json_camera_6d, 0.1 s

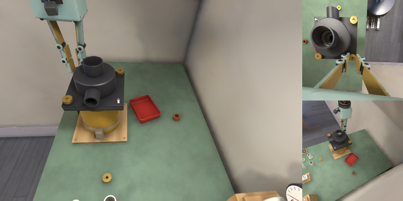R -260 -123 596, -7 72 69, -100 -6 -4, 26. Camera 581, 9 -71 -70
{"arm": {"position": [-0.260, -0.123, 0.596], "rotation": [-0.014, 0.688, -0.726, -0.997, -0.062, -0.039], "gripper": 0.026}}

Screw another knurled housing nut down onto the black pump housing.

{"arm": {"position": [-0.260, -0.124, 0.595], "rotation": [-0.013, 0.686, -0.728, -0.998, -0.056, -0.034], "gripper": 0.041}}
